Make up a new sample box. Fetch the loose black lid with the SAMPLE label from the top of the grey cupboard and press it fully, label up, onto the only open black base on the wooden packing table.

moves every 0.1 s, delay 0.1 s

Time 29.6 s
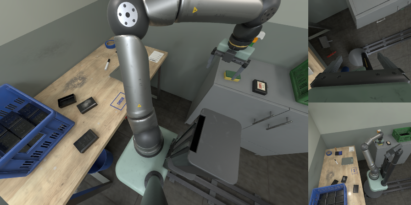C559 R578590344506600500572496431110e485531328

hold
B495500500
B482500500
B466500500
B455500500
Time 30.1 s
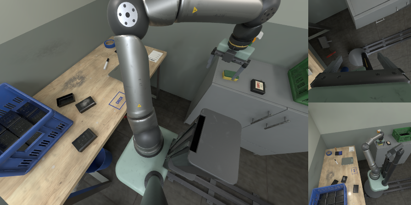C559 R578590344507600500572495431110e485531328

B452500500
B458500500
B472500500
B489500500
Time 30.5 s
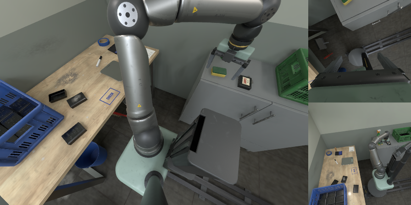C559 R577590344506600500572496431110e483531329

hold
hold
hold
hold
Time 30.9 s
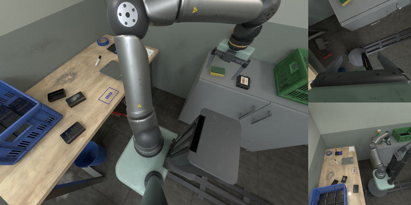C559 R578590344506600500572496431110e485531328

hold
hold
R504502501500497500500
R509504502500493499500
R516506504499487498500
